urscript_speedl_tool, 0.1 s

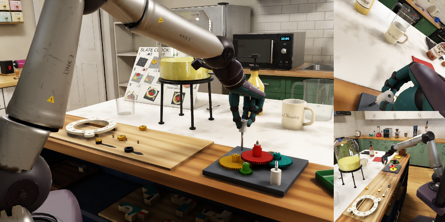R 202 260 861, 3 100 4, 78 -5 62, 13, tips 15 32 124, 24 60 126, 6 60 125, -10 43 56, -22 42 51. Base. Camera 359, -1 25 97, 100 3 0

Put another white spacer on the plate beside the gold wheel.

speedl(in_tool([-0.001, -0.002, 0.016, 0.00, 0.00, 0.00]), a=5)
rq_move(255)
set_thumb([0.000, 0.000, 0.000])
set_index([0.000, 0.000, 0.000])
set_middle([0.000, 0.000, 0.000])
set_ring([0.000, 0.000, 0.000])
set_little([0.000, 0.000, 0.000])
set_base([0.000, 0.000, 0.00])
